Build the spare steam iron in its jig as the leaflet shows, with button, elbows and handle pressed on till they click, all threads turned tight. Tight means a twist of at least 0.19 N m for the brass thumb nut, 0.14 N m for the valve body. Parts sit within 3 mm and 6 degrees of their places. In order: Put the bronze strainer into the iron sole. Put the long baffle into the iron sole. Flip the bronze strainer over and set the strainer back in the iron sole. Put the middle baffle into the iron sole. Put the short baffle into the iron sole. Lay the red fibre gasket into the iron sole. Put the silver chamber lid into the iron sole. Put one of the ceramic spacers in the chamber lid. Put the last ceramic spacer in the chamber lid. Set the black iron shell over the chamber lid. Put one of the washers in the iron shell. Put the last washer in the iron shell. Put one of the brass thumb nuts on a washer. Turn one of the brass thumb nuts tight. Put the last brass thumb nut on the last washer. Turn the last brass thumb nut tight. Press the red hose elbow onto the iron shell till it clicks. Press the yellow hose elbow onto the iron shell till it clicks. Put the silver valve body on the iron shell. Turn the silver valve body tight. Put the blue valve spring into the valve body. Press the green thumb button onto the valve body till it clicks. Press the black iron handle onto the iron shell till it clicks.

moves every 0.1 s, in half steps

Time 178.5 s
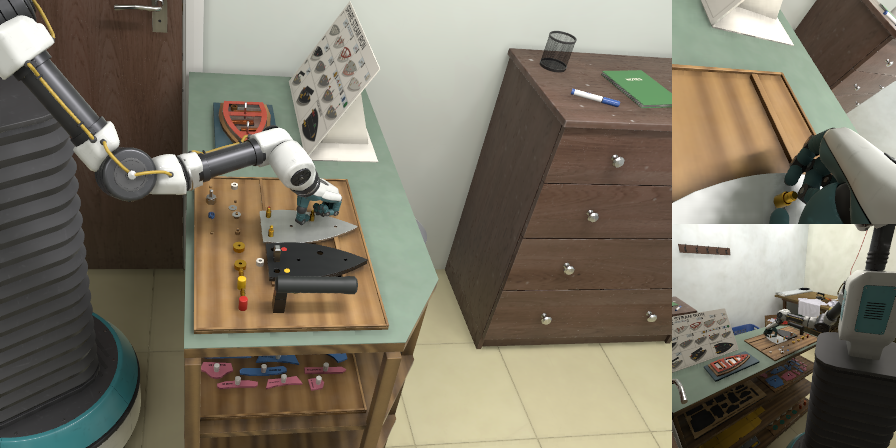C537 R519738561499600500568500574013t517528606i517566608m506544575r490541566l479539560e429687516

hold
hold
hold
R497498500
R496502501502498499500
hold
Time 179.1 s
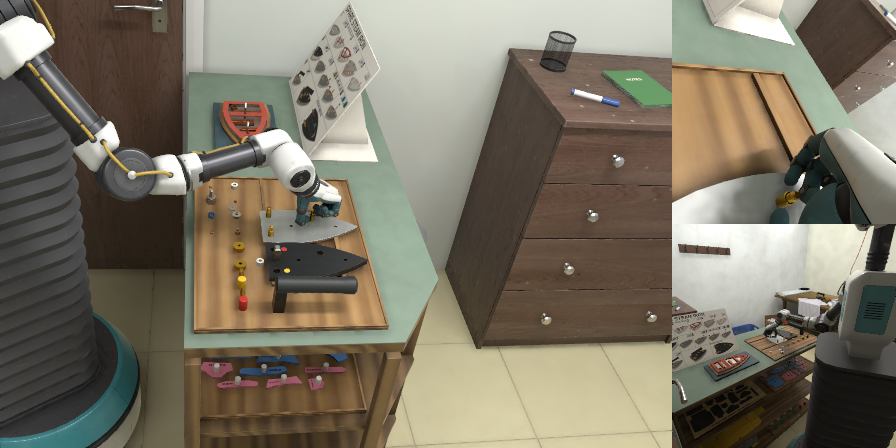C537 R519739561500600501567500574013t517528606i517566608m506544575r490541566l479539560e429687516

hold
hold
R497496500t500505500i500495500
hold
Ri501495500
Rt500502500i501495500
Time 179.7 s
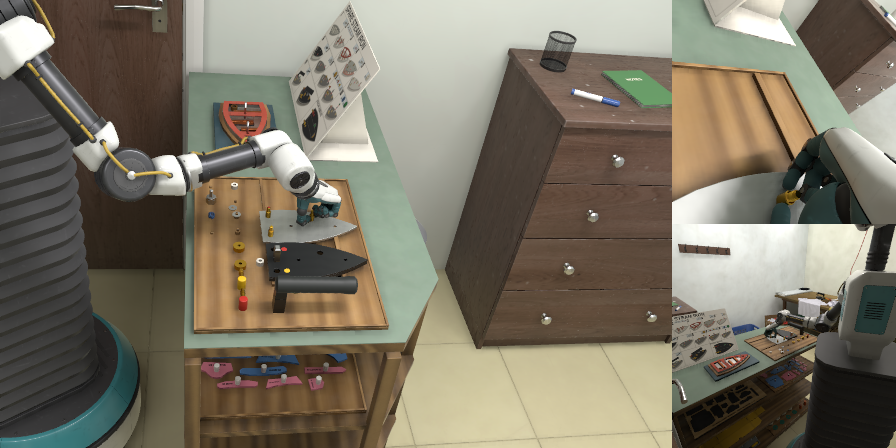C537 R519740561500600501567500574005t517532606i518561608m506544575r490541566l479539560e429687516

Ri501495500
Rt500502500i500495500
Rt500503500i500495500
Rt500501499i500498499m500500499
Rt501504497i501496496m500500497r500500497l500500498
Rt501508495i502493494l501500497
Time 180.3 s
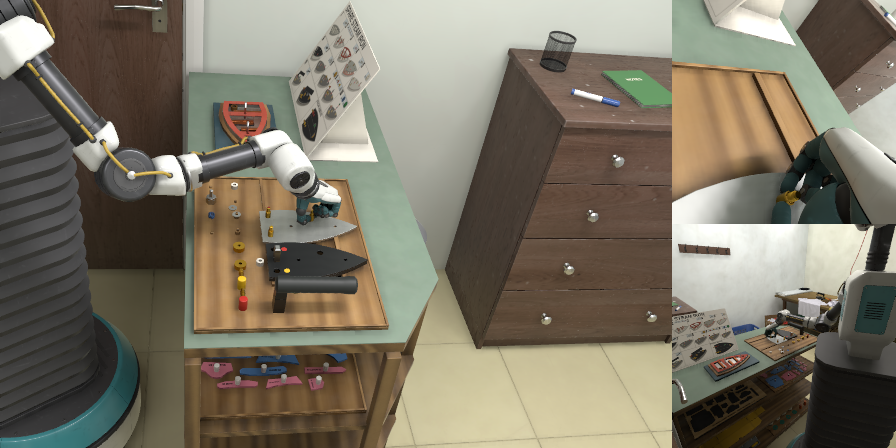C537 R519740561500600501567500574002t518534606i519557607m507544573r490541565l478539559e429687516

Ri502492495m500500497r500500497
Rt501509496i502491496m500500497r500500497l501501497
Rm500500497
Rm500500497r500500497l500500498
Rt500509496i500491495m500500497r500500497l500500498
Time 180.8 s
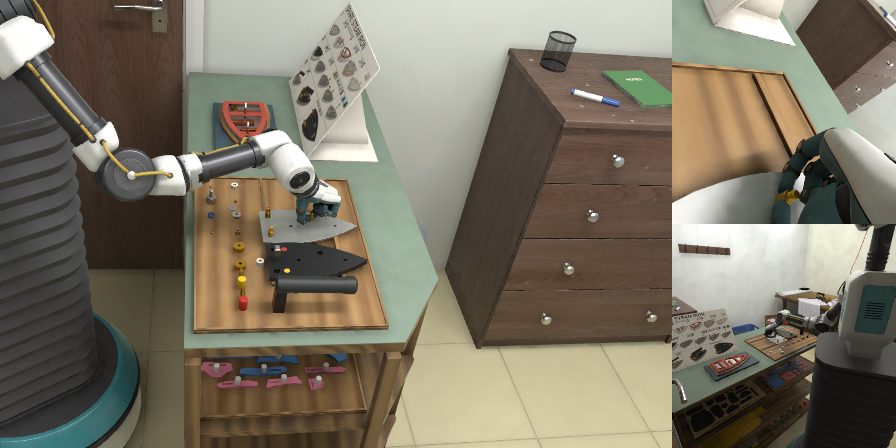C537 R519739561500600501567499574001t518534606i520556608m507544568r490540560l479540555e429687516

R497496500
R497492500m500500497r500501497l500501498
R497488500
R498480501t501507496i502492495m500500497l500501498
R498476501t501508496i502491495m500501498r499501499
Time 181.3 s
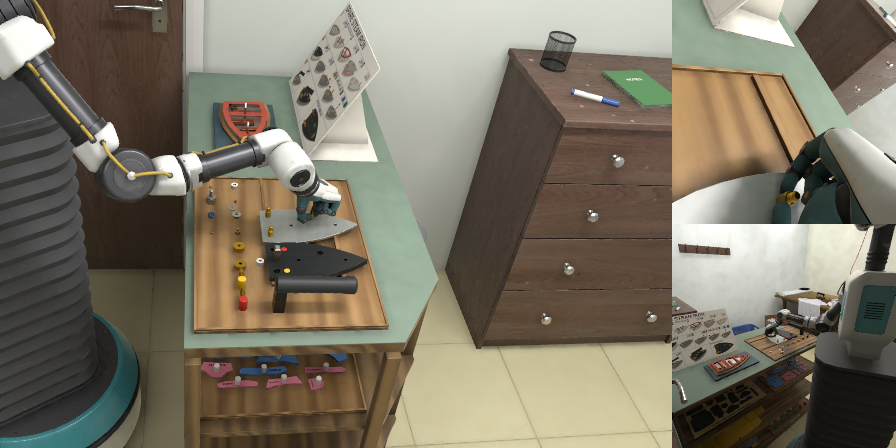C537 R519738561500600501567499574002t518534606i519557608m507544564r491541557l478541552e429687515

R498468501t501509495i502491494l500501499
R497458500r499501499
R497438500498500501500r500501499
R497412500
R497394503
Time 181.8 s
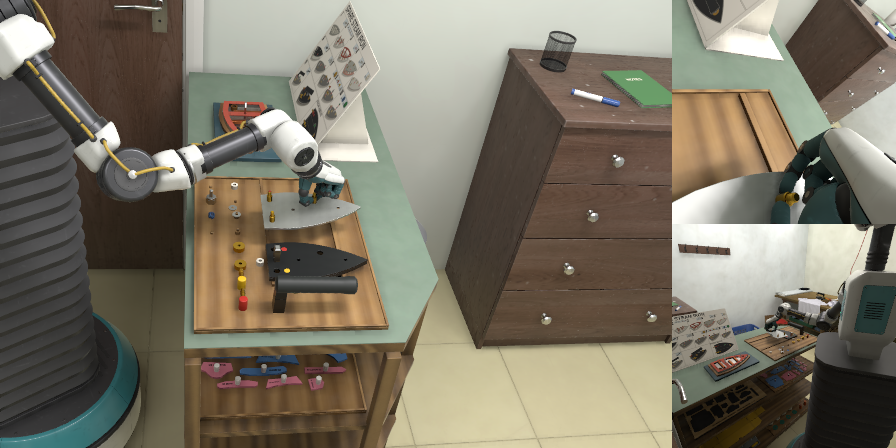C537 R519724561500600500567500574002t518534607i519556608m507545563r490543556l478542551e431685512

R495388504498502501500
R489406512498512501500
R483434523498528501500
R473464536498542501500
R465484545500550500500
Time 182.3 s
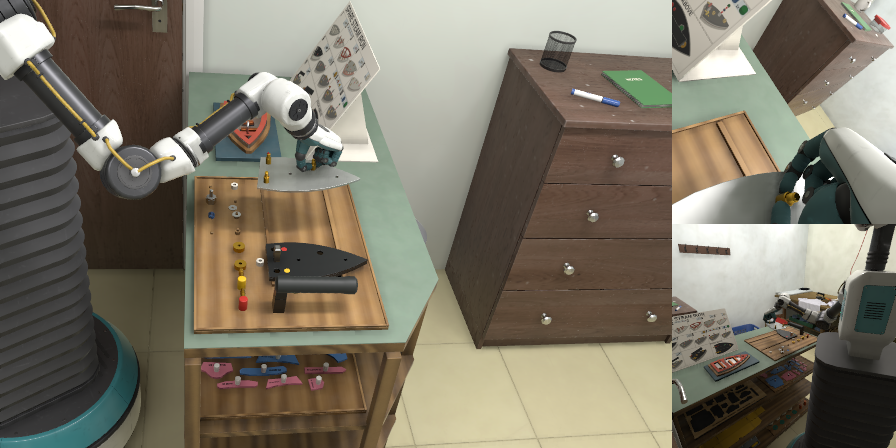C537 R516708566499600500581501558002t518534607i519556608m507545563r490543556l478542551e432684512

R462492551500556500500
R461496549497558500500
R463494550497560500500
R463496550498558501500
R462496551500558500500
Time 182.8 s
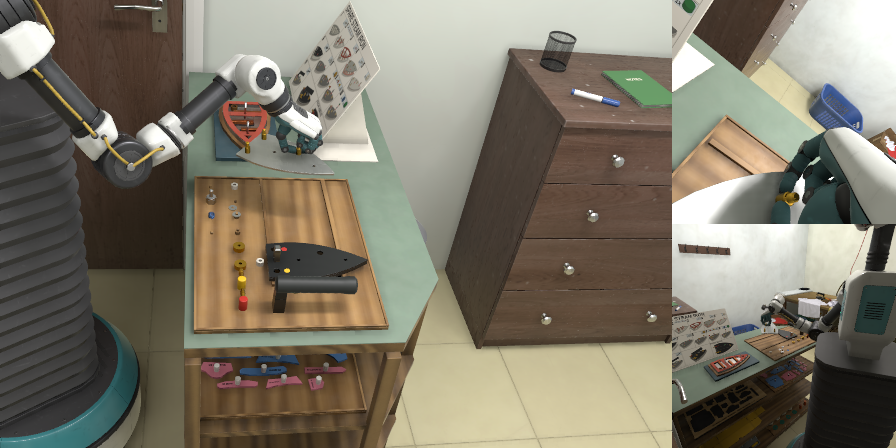C537 R507707578499600500599501513002t518534607i519556608m507545563r490543556l478542551e422694536

R461496549498558501500
R461496549497558500500
R463496550497558500500
R463498550500558500500
R462496548500558500500
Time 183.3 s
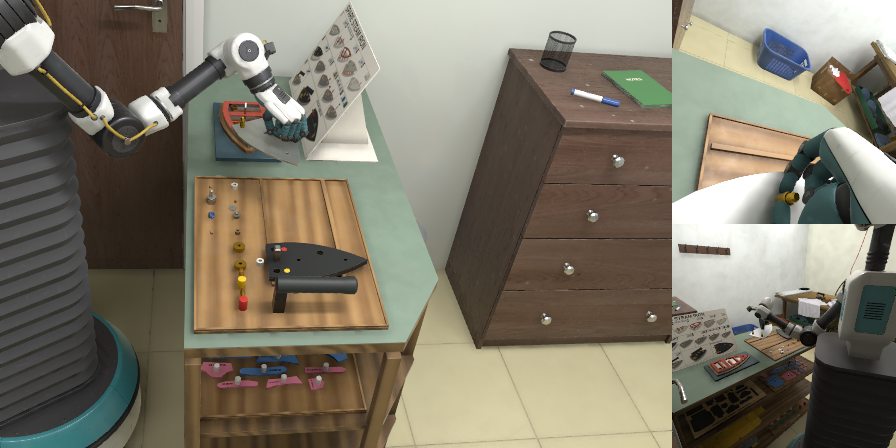C537 R498708591500600500593500463002t518534607i519556608m507545563r490543556l478542551e413693561

R462496548498556501500
R462494548498556501500
R468494543500548500500
R476494531500536500500
R485496516500522500500
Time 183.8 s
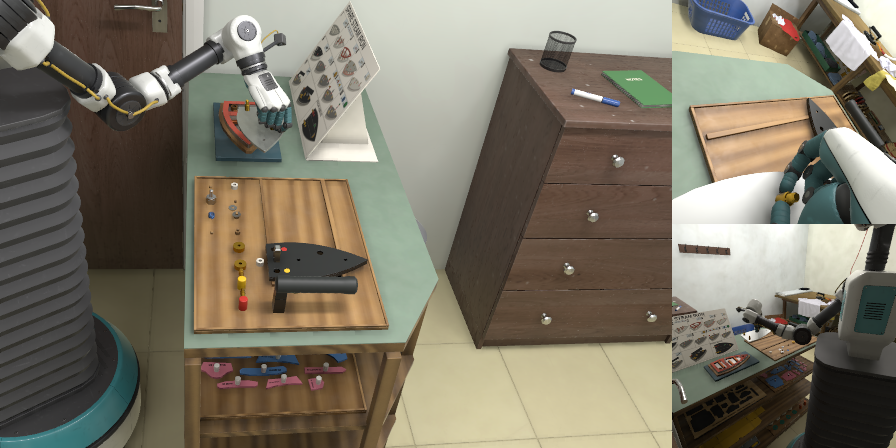C537 R491708601500600499571500430002t518534607i519556608m507545563r490543556l478542551e410686575

R491496505
R496496501
R498494501501500502500
hold
R497494500
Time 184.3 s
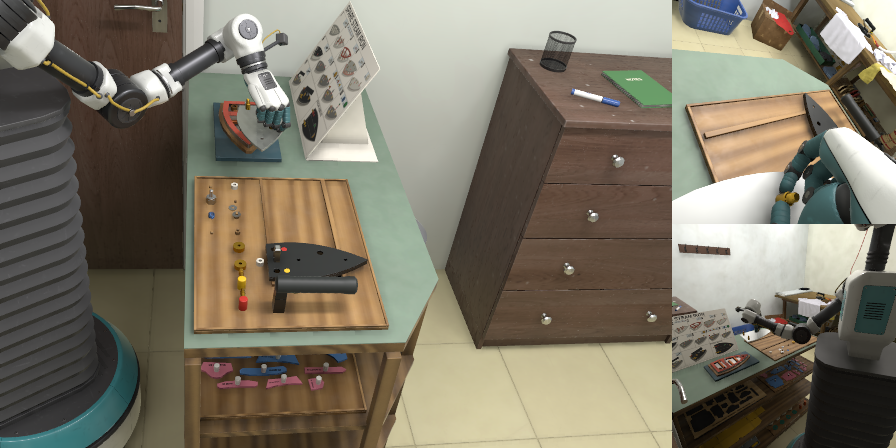C537 R491708601499600499569500428002t518534607i519556608m507545563r490543556l478542551e411685576

hold
B501508502
B503521504
B505535507
B507548510
